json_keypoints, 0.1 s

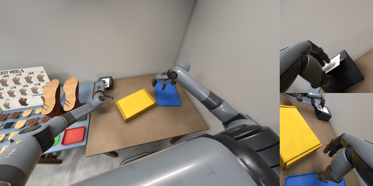R 532 -296 164, -1 0 -100, 78 63 -1, 52, tips 17 13 124, 27 81 125, 6 82 125, -16 81 121. L 754 111 78, 70 -5 -71, -71 6 -70, 34, tips 17 -20 124, 26 -70 125, 6 -72 125, -15 -72 121. Base. Head -17 52. Camera 122 -22 683, 59 -18 -78, -30 -95 0
{"right": {"points": [532.8, -295.8, 283.5, 504.0, -319.0, 163.8, 560.0, -273.7, 163.2], "thumb": [17.0, 12.6, 123.6], "index": [26.7, 80.9, 124.5], "middle": [5.6, 81.5, 124.6], "ring": [-15.6, 81.1, 121.4]}, "left": {"points": [670.2, 116.8, 163.2, 735.3, 112.3, 58.9, 773.7, 109.2, 97.1], "thumb": [16.8, -20.2, 123.7], "index": [25.6, -70.4, 125.0], "middle": [5.6, -71.6, 124.5], "ring": [-14.8, -72.1, 121.1]}, "base": [0.0, 0.0, 0.000], "head": [-0.301, 0.902]}

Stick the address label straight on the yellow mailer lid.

{"right": {"points": [532.7, -295.8, 283.6, 503.7, -319.1, 163.9, 560.1, -273.6, 163.3], "thumb": [17.1, 12.4, 123.6], "index": [26.6, 81.3, 124.5], "middle": [5.6, 81.8, 124.6], "ring": [-16.1, 80.8, 121.4]}, "left": {"points": [668.1, 116.4, 163.9, 736.2, 111.6, 62.7, 768.6, 109.0, 94.9], "thumb": [16.8, -24.2, 123.7], "index": [24.6, -64.4, 125.0], "middle": [5.6, -66.6, 124.5], "ring": [-14.8, -67.1, 121.1]}, "head": [-0.298, 0.900]}
